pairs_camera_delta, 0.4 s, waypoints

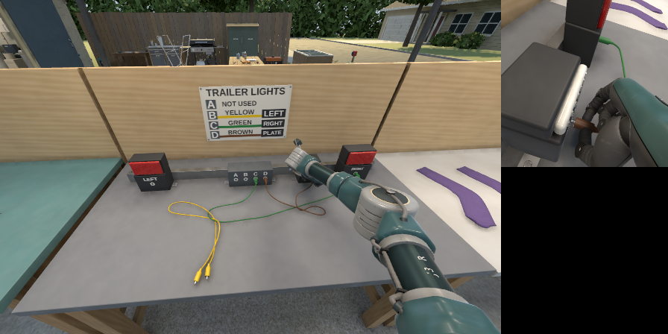R 272 59 842, -2 49 87, 100 0 2, 0, tips 15 35 106, 18 57 108, 7 45 63, -10 43 56, -22 42 51. Base. Camera 592, 0 -80 -60

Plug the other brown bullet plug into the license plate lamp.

position x=-6 y=-9 z=+12 rotation rx=+0.2 ry=+2.6 rz=+2.0 grip=-1 thumb thumb_x=+4 thumb_y=+22 thumb_z=-15 index index_x=+5 index_y=-22 index_z=-16 middle middle_x=+0 middle_y=+0 middle_z=+0 ring ring_x=+0 ring_y=+0 ring_z=+0 little little_x=+0 little_y=+0 little_z=+0 | base forward=+0 left=+0 turn_left=-0.1
